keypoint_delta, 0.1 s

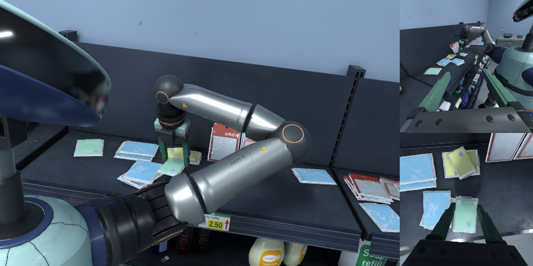R -22 424 784, 12 94 32, 95 -2 -30, 52. L -506 271 548, 91 24 33, 35 -3 -94, 80. Camera 1588, 4 40 92, 99 -10 0

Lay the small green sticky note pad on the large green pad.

R463498521500499494481501512 L500500500
